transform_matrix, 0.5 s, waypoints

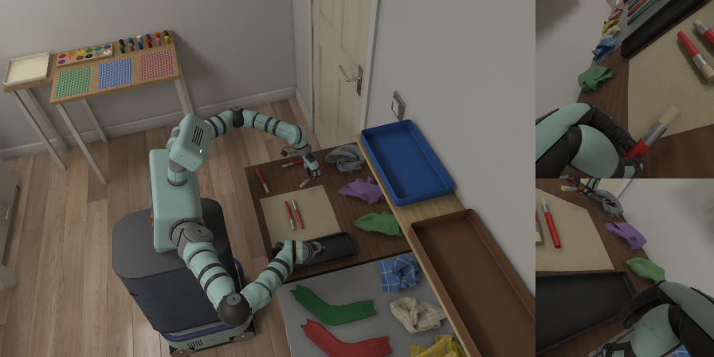R 500 -287 853, 0 -1 -100, 88 47 0, 28, tips 12 19 105, 18 60 106, 4 60 105. L 617 123 803, 0 0 -100, -50 87 0, 9, tips 13 -27 104, 17 -48 106, 3 -48 105. Base. Camera 284 -1055 2262, 8 64 -76, 97 -22 -9
right matrix: -0.467 0.884 0.001 0.500 0.884 0.467 -0.005 -0.287 -0.005 -0.001 -1.000 0.853; gripper: 0.028; thumb: 0.012 0.019 0.105; index: 0.018 0.060 0.106; middle: 0.004 0.060 0.105
left matrix: -0.868 -0.496 0.003 0.617 -0.496 0.868 0.002 0.123 -0.004 0.001 -1.000 0.803; gripper: 0.009; thumb: 0.013 -0.027 0.104; index: 0.017 -0.048 0.106; middle: 0.003 -0.048 0.105
base: 0.000 0.000 0.000

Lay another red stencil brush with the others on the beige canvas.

right matrix: -0.467 0.884 0.002 0.500 0.884 0.467 -0.005 -0.288 -0.005 -0.001 -1.000 0.853; index: 0.018 0.060 0.105
left matrix: -0.457 -0.889 -0.001 0.538 -0.889 0.457 0.002 0.030 -0.001 0.001 -1.000 0.816; gripper: 0.000; thumb: 0.014 -0.041 0.100; index: 0.017 -0.040 0.102; middle: 0.004 -0.044 0.104
